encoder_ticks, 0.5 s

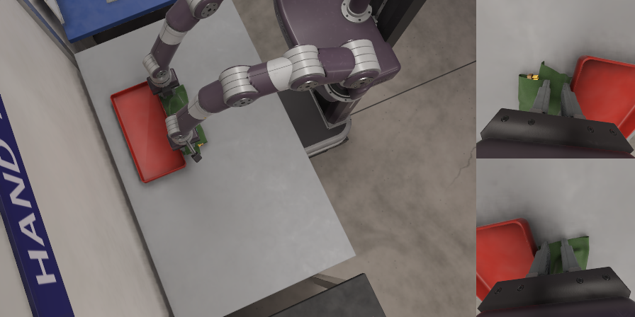R joints -11 72 16 58 0 34 -79, 547 -96 15, 1 0 -100, -100 0 -1, 24. L joints -9 71 16 57 1 35 -81, 552 111 20, 1 -1 -100, 100 1 1, 24. Torso joints 795. Base. Camera 514 528 1462, -7 -21 -98, -93 38 -1
1926,2863,2226,2707,2051,2439,1144,24,1947,2856,2231,2699,2054,2450,1126,24,795,0,0,2048

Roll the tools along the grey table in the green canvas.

1926,2866,2226,2705,2050,2439,1144,24,1945,2864,2228,2693,2049,2459,1131,24,794,0,0,2048
